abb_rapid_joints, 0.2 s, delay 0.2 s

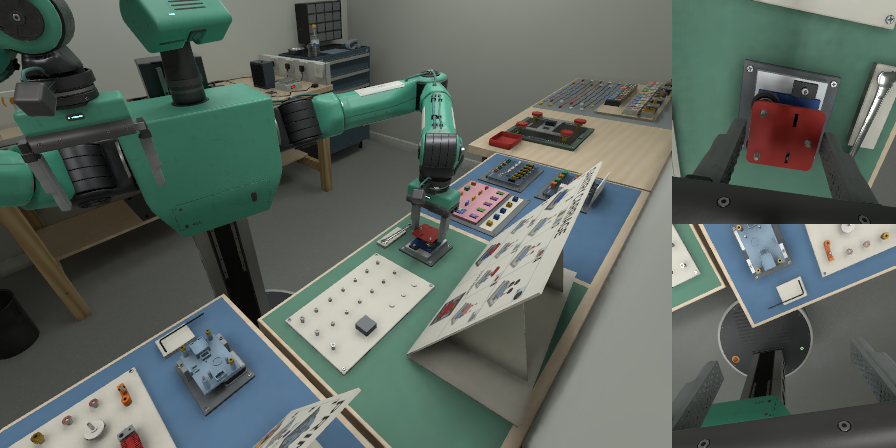R joints 125 46 -79 121 -49 106 -97, 363 -177 341, 0 0 -100, 0 -100 0, 110. L joints 118 81 -120 125 92 -86 -33, 432 402 60, 0 0 -100, -97 -23 0, 64. Torso joints 555. Camera 891 -115 556, -71 40 -58, 52 85 -5
T_ROB_R: MoveAbsJ [125.4,46.3,-79.3,121.4,-48.7,105.9,-96.6], vmax, fine, tool0;
T_ROB_R: g_MoveTo 110.0;
T_ROB_L: MoveAbsJ [118.2,80.6,-119.8,125.5,92.3,-85.7,-33.1], vmax, fine, tool0;
T_ROB_L: g_MoveTo 63.7;
Set_torso [555.5];

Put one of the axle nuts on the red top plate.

T_ROB_R: MoveAbsJ [125.4,46.4,-79.3,121.4,-48.8,105.9,-96.6], vmax, fine, tool0;
T_ROB_L: MoveAbsJ [119.1,79.2,-118.1,125.8,94.5,-87.3,-29.0], vmax, fine, tool0;
